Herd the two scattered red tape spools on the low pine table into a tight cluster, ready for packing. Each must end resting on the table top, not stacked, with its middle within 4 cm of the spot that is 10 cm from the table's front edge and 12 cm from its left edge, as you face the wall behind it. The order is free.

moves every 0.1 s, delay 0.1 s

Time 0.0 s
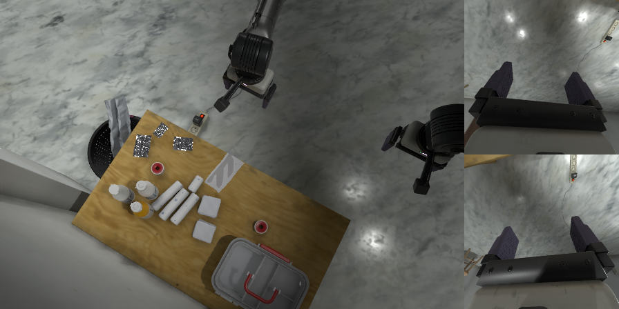C575 R504710349500600500413500550094e533675425 L595704306500600500413500550094e677664304

hold
B500498504
B500493515
B500485530
B499478544
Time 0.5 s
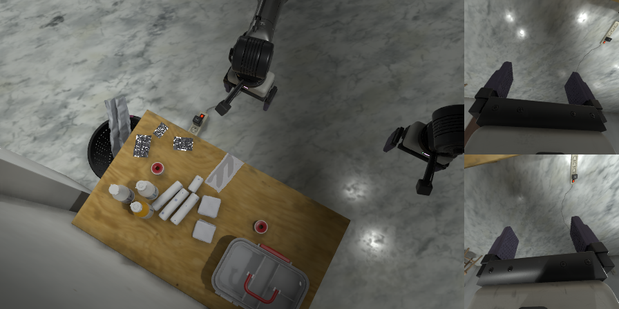C575 R505710346500600500412500548094e532675424 L597704305500600500412500548094e677664305

B499471557
B498467566
B495463573
B493462576
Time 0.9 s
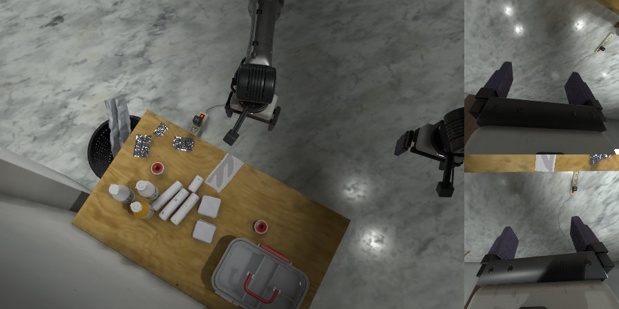C575 R506709330500600500405500532094e521675412 L604704305500600500405500532094e683664317

B491463576
B490465573
B489469566
B490475555
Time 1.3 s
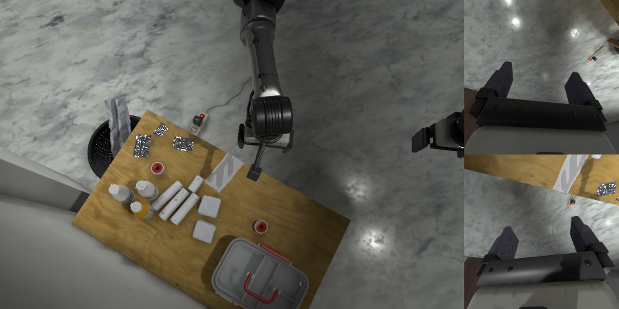C575 R513710314500600500401500511094e510675396 L614704311500600500401500511094e689664339

B491481543
B493488529
B497494514
hold
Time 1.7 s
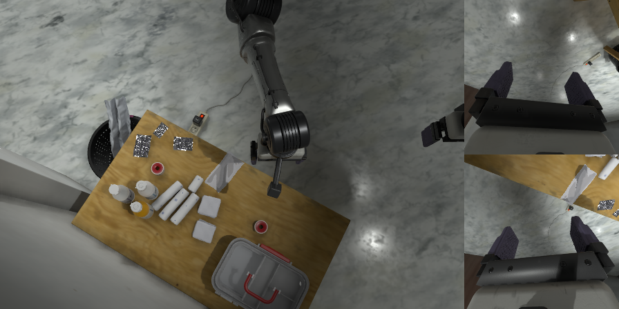C575 R520710307500600500400500500094e507675387 L620704315500600500400500500094e692664354

hold
hold
hold
hold
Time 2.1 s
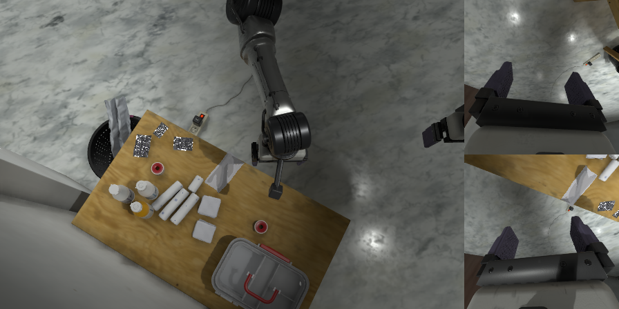C575 R520710306500600500400500500094e507675386 L620704315500600500400500500094e692664354

hold
hold
hold
hold
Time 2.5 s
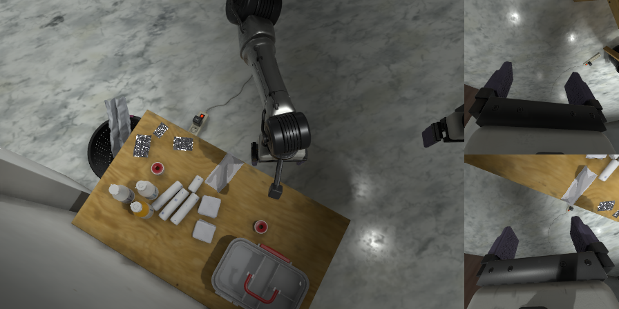C575 R520710306500600500400500500094e507675386 L620704315500600500400500500094e691664354

R500502500 L500502500
R500508500e500508500 L500508500e500508500
R500515500e500516500 L500515500e500515500
R500521501e500521500 L500521501e500521500
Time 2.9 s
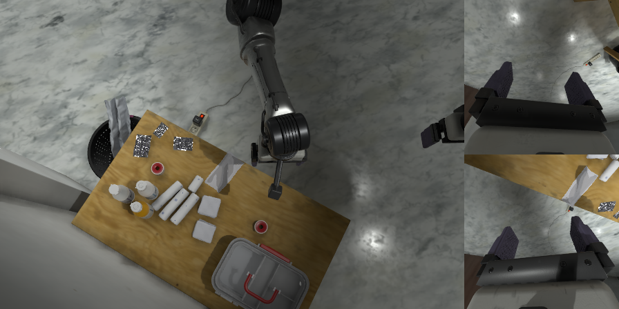C575 R520712306500600500400500500094e507676386 L620706315500600500400500500094e691665354

R500524500e500522500 L500524500e500522501
R500527500e501523501 L500527500e499524501
R500524500e501523500 L500524500e500523501
R500523500e500522500 L500523500e500522500
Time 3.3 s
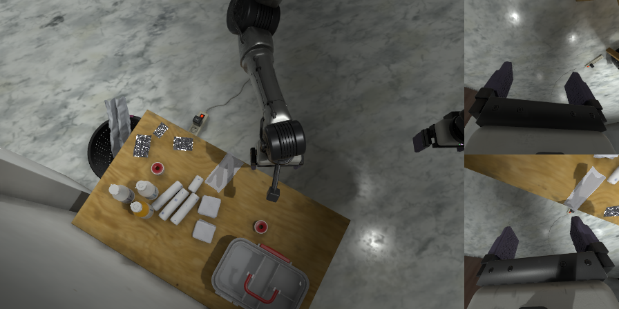C575 R520722306500600500400500500094e507685387 L620717315500600500400500500094e691674355

R500522500e500522500 L500522500e500522500
R500522500e500522500 L500522499e500522500
R500521500e500522500 L500521500e500522500
R500522500e500522500 L500522500e500522500
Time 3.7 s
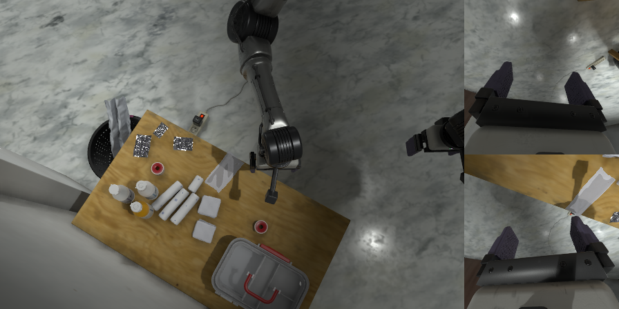C575 R520732306500600500400500500094e507694387 L620726315500600500400500500094e691683355

R500521500e500522500 L500521500e500522500
R500521500e500521500 L500521500e500521500
R500520500e500520500 L500520500e500520499
R500520500e500520500 L500520500e500520500
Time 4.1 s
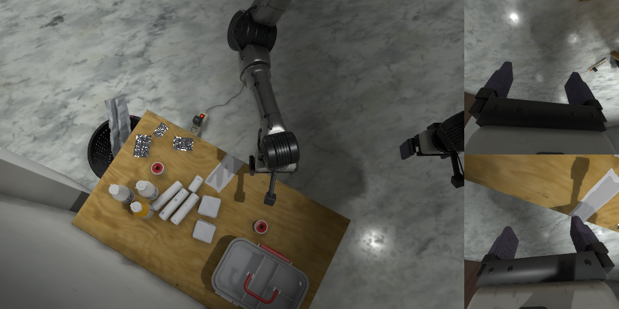C575 R520741306500600500400500500094e507703387 L620735315500600500400500500094e691692355

R500520500e500520500 L500520500e500520500
R500518500e499520499 L500519500e500520499
R500514500e499520499 L500514500e501519498
R500508499e499513499 L500507500e501512498
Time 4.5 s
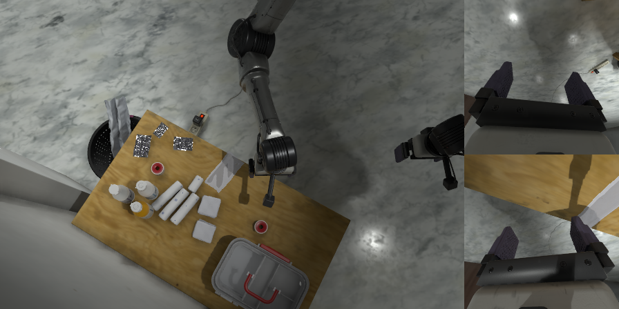C575 R520748307500600500400500500094e507711387 L620743315500600500400500500094e691701355

hold
hold
hold
R500501501
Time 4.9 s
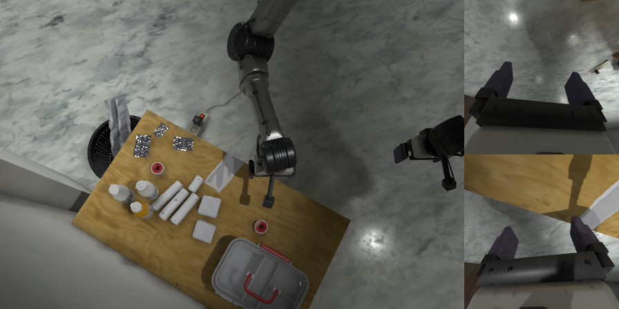C575 R520749306500600500400500500094e506715386 L620744315500600500400500500094e692704354

hold
R495498501 L500501500
R487495501499501500500
R473494503497503501500
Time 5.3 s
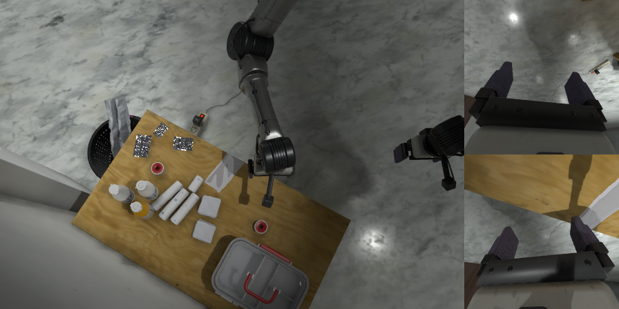C575 R518749307500600500400500500094e506715386 L620744315500600500400500500094e692704354

R459496505494506501469
R448498506492508502500
R443499507490509502500
R442499506490510502500
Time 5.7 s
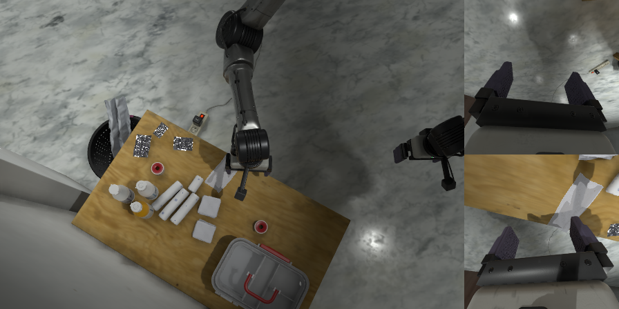C575 R501747309497600491400498509088e499712393 L620744315500600500400500500094e692704354

R442499506489510502500
R442500506489510503500
R441500507489511503500
R441500506489511502500
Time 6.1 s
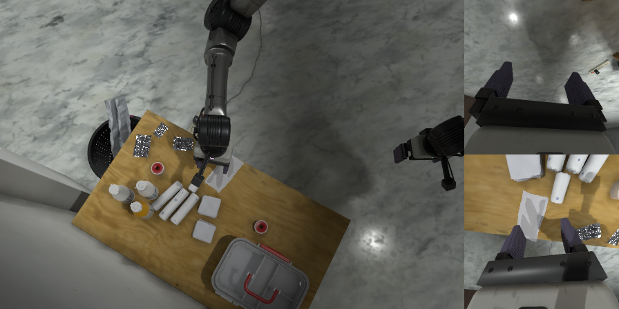C575 R477747311492597476403498524063e492709402 L620744315500600500400500500094e692704354

R442500506489510502500
R443500506490510503500
R445500506491509503500
R456501505493507502500
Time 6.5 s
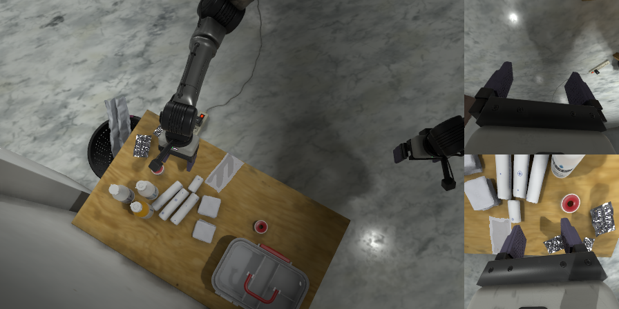C575 R452747314484592464407499538063e487706408 L620744315500600500400500500094e692704354

R470502504
R483503502
R492502501
R498501500
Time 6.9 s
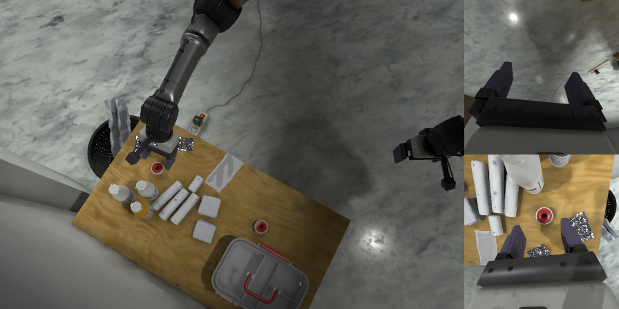C575 R441748316482590461409500542063e485704408 L620744315500600500400500500094e692704354

hold
hold
R498506497
R495513494
R493522490
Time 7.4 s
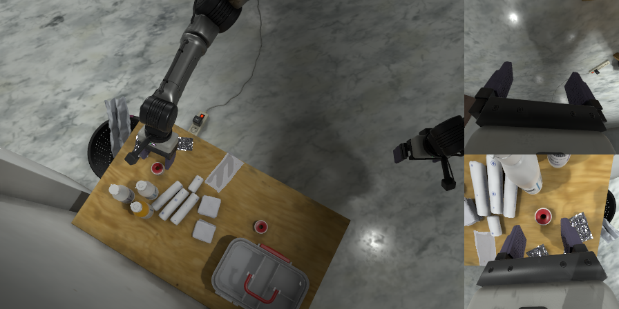C575 R440748316482590461409500542063e485704407 L620744315500600500400500500094e692704354

R493527488
R494524489
R496517492
R498509496
